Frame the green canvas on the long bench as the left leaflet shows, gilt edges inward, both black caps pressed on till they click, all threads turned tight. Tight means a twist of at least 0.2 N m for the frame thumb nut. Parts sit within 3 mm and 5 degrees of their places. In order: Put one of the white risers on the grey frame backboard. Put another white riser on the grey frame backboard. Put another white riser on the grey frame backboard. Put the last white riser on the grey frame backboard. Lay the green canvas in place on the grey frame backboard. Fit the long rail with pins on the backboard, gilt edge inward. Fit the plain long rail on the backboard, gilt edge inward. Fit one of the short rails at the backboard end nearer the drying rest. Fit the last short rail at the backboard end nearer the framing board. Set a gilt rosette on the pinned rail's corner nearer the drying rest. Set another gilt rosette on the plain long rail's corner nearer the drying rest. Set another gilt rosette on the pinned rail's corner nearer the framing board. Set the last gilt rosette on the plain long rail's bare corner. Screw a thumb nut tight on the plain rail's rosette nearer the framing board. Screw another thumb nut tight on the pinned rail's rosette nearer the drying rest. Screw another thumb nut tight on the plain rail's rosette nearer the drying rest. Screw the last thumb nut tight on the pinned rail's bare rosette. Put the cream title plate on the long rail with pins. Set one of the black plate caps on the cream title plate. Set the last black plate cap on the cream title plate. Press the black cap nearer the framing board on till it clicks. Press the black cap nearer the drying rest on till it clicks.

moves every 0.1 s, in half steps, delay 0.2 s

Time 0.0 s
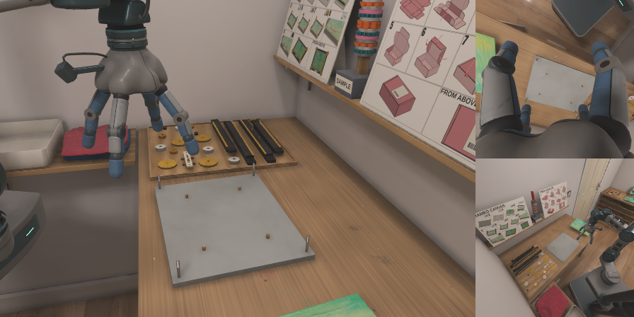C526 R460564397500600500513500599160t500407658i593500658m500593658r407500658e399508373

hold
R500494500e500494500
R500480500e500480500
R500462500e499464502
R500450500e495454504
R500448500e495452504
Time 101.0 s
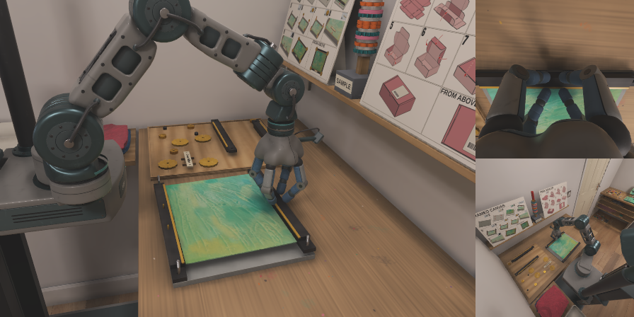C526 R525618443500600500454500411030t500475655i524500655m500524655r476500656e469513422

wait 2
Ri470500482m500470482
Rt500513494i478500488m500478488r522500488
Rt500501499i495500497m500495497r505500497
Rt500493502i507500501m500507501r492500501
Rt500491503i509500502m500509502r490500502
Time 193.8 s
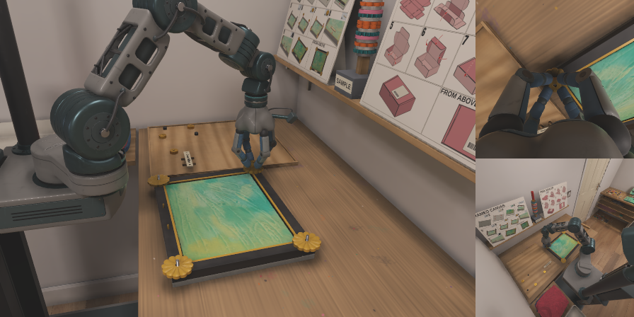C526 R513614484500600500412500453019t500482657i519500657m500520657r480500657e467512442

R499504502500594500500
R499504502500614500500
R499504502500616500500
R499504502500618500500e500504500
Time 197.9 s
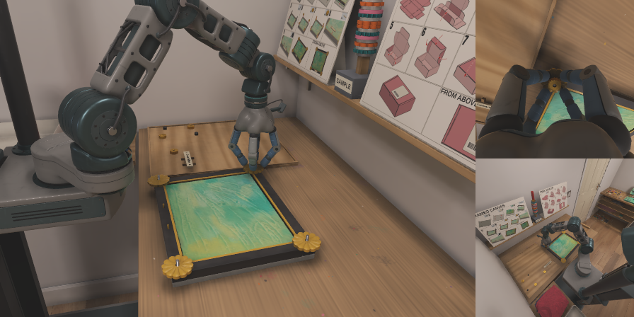C526 R513615484500600500500500400035t500473657i527500657m500527658r473500657e468510443

R500500500502384501500
R500500500500386500500
R500500500500386500500
R500500500500384500500
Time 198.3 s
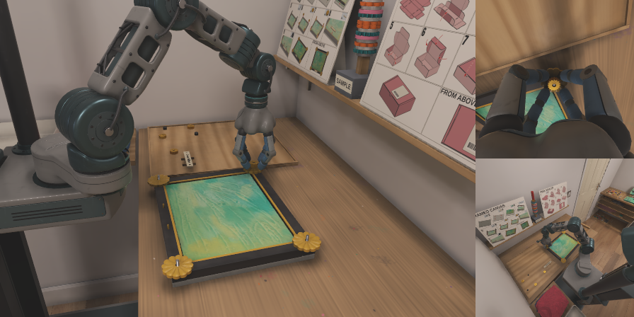C526 R513615484500600500581500441036t500472657i527500657m500527658r473500657e467511443

R500500500500384500500e500506500
R500500500500386500500
R500500500500386500500
R500500500500384500500
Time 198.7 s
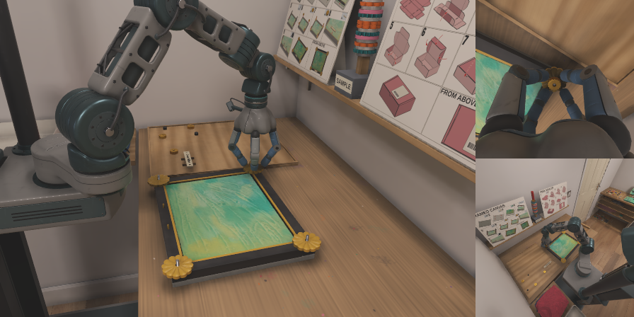C526 R513615484500600500598500520036t500472657i527500657m500527658r473500657e467511443

R500500500500384500500
R500500500500384500500
R500500500500386500500e497506496
R500500500500386500500
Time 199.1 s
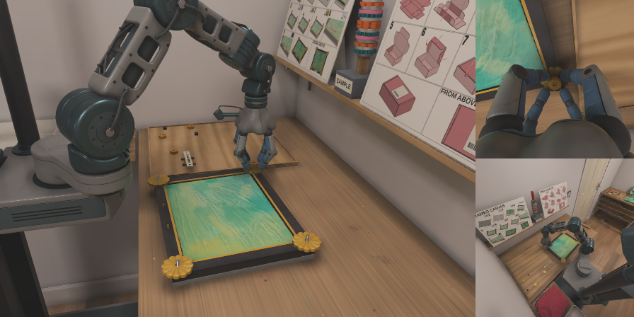C526 R513615484500600500551500586036t500472657i527500657m500527658r473500657e467511443

R500500500500384500500
R501500503500384500500
R499500502500384500500
R498498499500386500500
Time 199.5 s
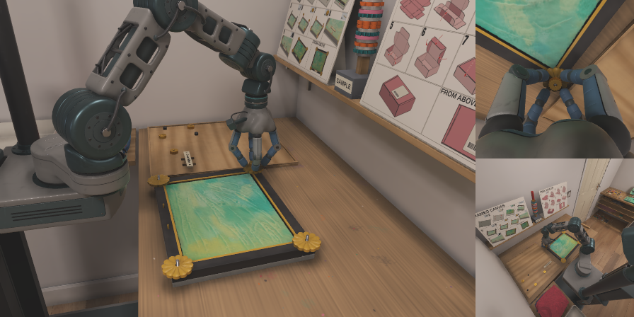C526 R513615484500600500481500598036t500472657i527500657m500527658r473500657e467512442

R501500498500386500500e496504495
R500500500500384500500
R500500500500384500500
R500500500500386500500
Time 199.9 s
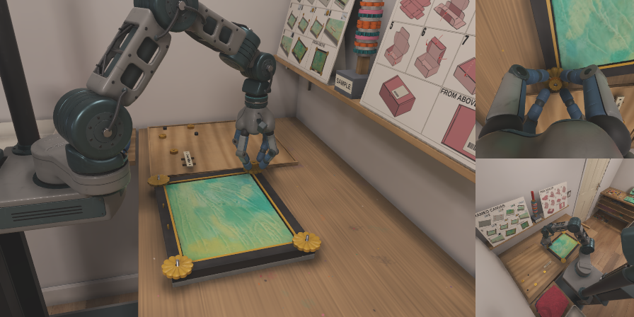C526 R513615484499600500410499543036t500472657i527500657m500527658r473500657e467512442

R500502500500386500500
R500500500500392500500
R500500500500430500500
hold
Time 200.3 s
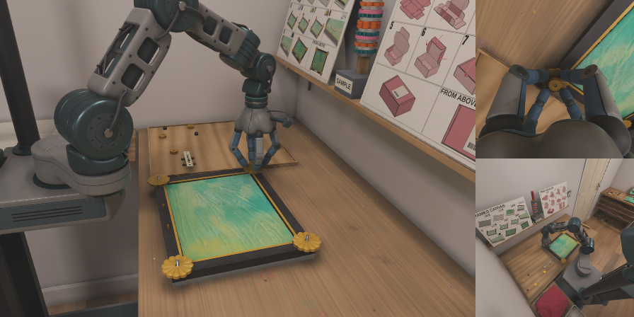C526 R513615484500600500407499464036t500472657i527500657m500527658r473500657e467512443

R500500500500496500500
hold
R500500500
Rt500504500i496500500m500495500r504500500
hold
R500500500500502500500t500504500i496500500m500495500
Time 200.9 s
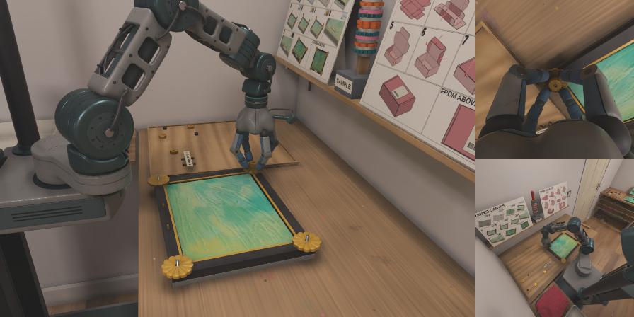C526 R513615484500600499412499453036t500473657i527500657m500527658r473500657e467512443

R500500500500504500500t500504500i496500500m500495500r504500500
R500500500500530500500t500504501i496500501m500495500
R500500500501572498500t500504500i496500500m500500499r504500500e496504495
R500500500501602498500t500505500i495500500r499500500
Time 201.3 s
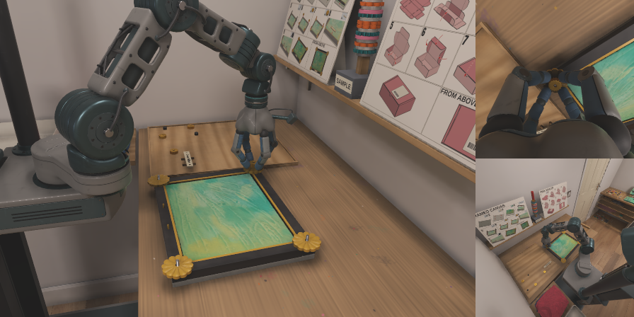C526 R513615484499600499410499456025t500478657i522500657m500522658r478500657e468512443

R500500500500614500500t500503498i494500497m500492497r504500498
R500500500500616500500t500509495i486500492m500482492r514500493
R499500502500616500500t500514492i478500487m500474487r523500488
R499498502500616500500t500515492i476500487m500474486r523500488e502504501
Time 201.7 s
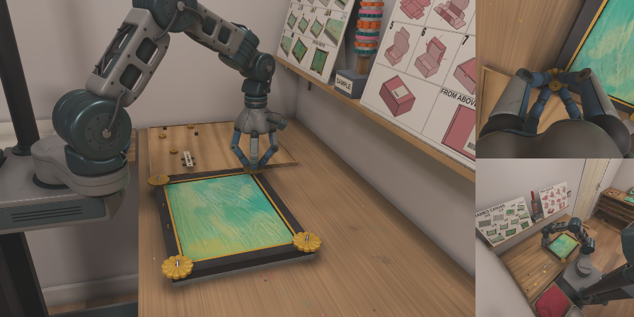C526 R513615483500600500404500527022t500481657i520500658m500522657r479500657e467512443

R501498503500614500500i477500487r522500488
R502498501500614500500
R502498501500616500500
R502498501500616500500m500475487
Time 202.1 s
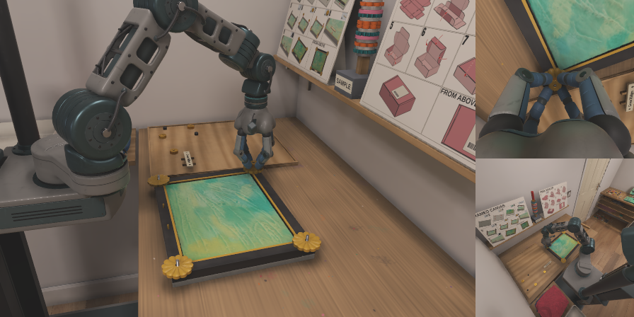C526 R513615483500600500446500584020t500481657i519500657m500520657r480500656e467512443

R502498501500616500500e499504497
R502498501498616499500
R502498501498616499500
R503498502500616500500
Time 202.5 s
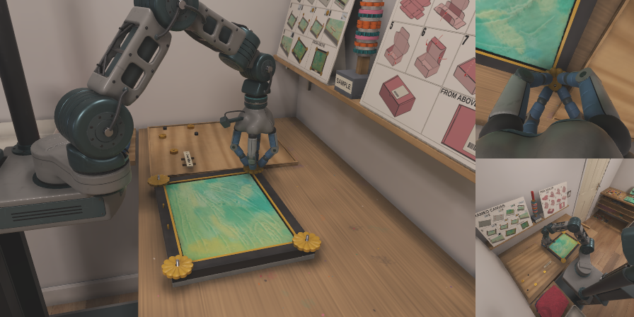C526 R513615483499600500525500597020t500481657i519500657m500520657r481500656e467512443

R503498502501616498500
R502498501501616498500
R503498502500616500500e499500497
R504498500500614500500
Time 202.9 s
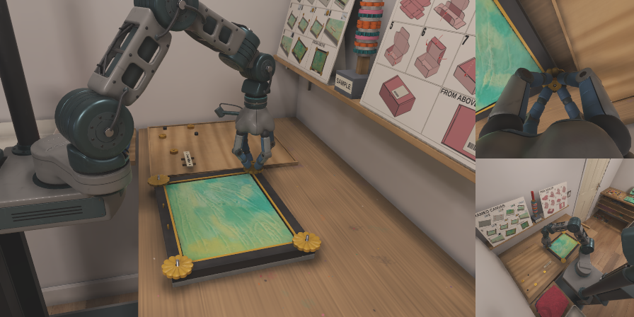C526 R513615484500600500593500537020t500481657i519500657m500520657r480500656e467511443

R503498499500614500500
R503498499500616500500
R503498499500616500500e501502498
R503498499498616499500
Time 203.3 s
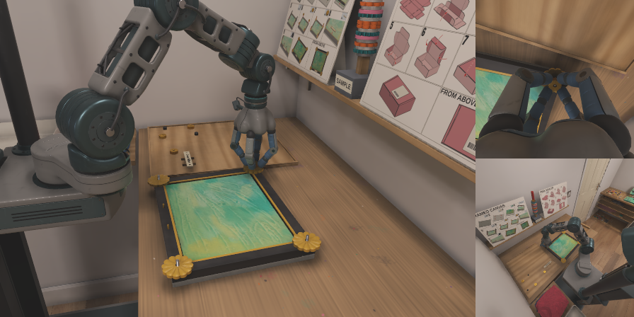C526 R513615484500600500594500466020t500481657i519500657m500520657r480500656e468511443

R503498499499616497500
R503498499501616498500
R501498498501616498500
R501498498500616500500e499502497
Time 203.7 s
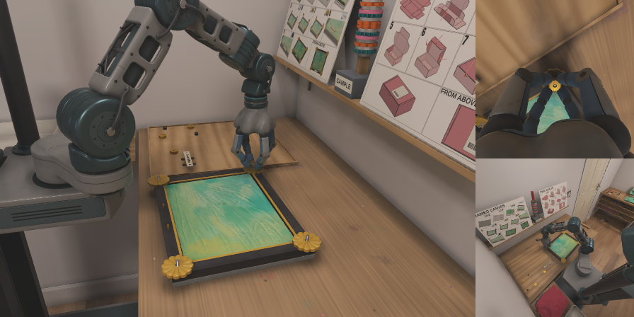C526 R513615484500600499538499408020t500481657i519500657m500520657r480500656e468511444

R501498498500616500500
R501498498500592500500
R501498498500548500500
hold
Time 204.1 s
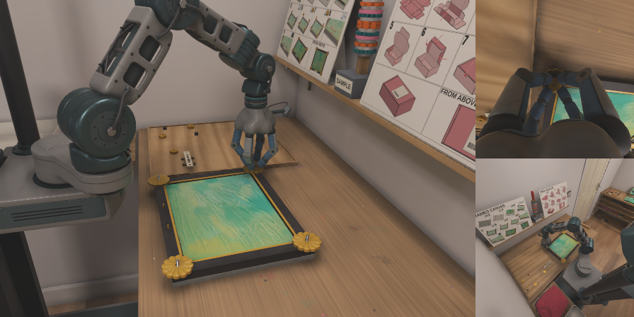C526 R513615484500600500449499414020t500481657i519500657m500520658r480500656e468511444

Rt500514493i477501487r522501488
Ri477501487r522501488
Rt500511495i482501491m500481491r517501492
Rt500504498i494500497m500493497r506500497
R500498500500498500500t500499500i501500500m500501500r499500500
